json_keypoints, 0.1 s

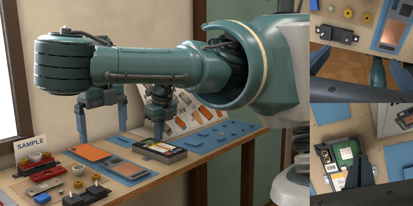R 437 35 41, 17 0 -98, -1 -100 0, 3. L 334 322 154, 0 0 -100, 0 -100 0, 110. Base. Camera -340 779 415, 71 -67 -23, -69 -72 -4
{"right": {"points": [416.2, 34.9, 158.9, 437.1, 45.8, 40.7, 436.9, 23.3, 40.7]}, "left": {"points": [334.0, 322.2, 273.7, 334.6, 257.2, 153.8, 334.4, 387.2, 153.7]}, "base": [0.0, 0.0, 0.000]}

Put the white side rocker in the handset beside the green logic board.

{"right": {"points": [417.4, 35.1, 158.3, 436.3, 46.9, 39.7, 436.1, 21.9, 39.8]}, "left": {"points": [334.3, 322.3, 273.7, 334.8, 257.2, 153.7, 334.7, 387.2, 153.6]}, "base": [0.1, 0.2, 0.000]}
